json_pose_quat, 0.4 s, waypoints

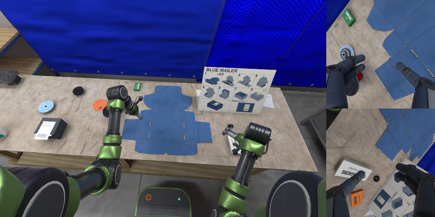R 420 -339 1028, 49 24 -84, 55 66 51, 68, tips 0 -44 144, 12 41 143, -12 41 144. L 580 199 1010, 43 4 -90, -63 -70 -33, 68, tips 0 44 144, 12 -42 144, -12 -42 144. Base. Head 3 57. Camera 104 3 1792, 54 3 -84, 5 -100 0
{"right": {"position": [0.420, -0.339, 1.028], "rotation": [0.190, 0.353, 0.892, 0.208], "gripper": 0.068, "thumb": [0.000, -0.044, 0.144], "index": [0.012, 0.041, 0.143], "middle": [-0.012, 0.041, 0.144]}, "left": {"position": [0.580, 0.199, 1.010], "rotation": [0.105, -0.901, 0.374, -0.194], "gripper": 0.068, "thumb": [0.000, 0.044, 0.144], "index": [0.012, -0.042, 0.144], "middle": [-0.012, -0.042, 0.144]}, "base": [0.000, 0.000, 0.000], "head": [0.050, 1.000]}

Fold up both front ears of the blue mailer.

{"right": {"position": [0.412, -0.295, 1.038], "rotation": [0.230, 0.609, 0.694, 0.307], "gripper": 0.043, "thumb": [0.000, -0.030, 0.130], "index": [0.012, 0.029, 0.131], "middle": [-0.012, 0.029, 0.130]}, "left": {"position": [0.480, 0.184, 1.008], "rotation": [-0.001, -0.974, 0.168, -0.152], "gripper": 0.047, "thumb": [0.000, 0.029, 0.133], "index": [0.012, -0.030, 0.134], "middle": [-0.012, -0.030, 0.134]}}
